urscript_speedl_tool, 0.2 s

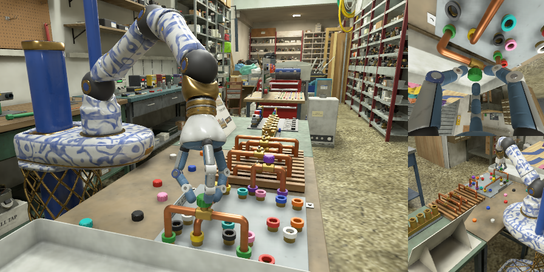R 0 235 486, 4 90 -43, 95 -17 -27, 36, tips 0 -26 147, 22 13 147, -23 13 147. Base. Camera 338, 0 24 97, 100 1 0

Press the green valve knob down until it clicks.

speedl(in_tool([-0.005, 0.000, -0.069, 0.01, 0.06, 0.01]), a=5)
rq_move(208)
set_thumb([0.000, 0.030, 0.000])
set_index([-0.011, -0.009, -0.001])
set_middle([0.010, -0.012, -0.001])
set_base([0.000, 0.000, 0.00])
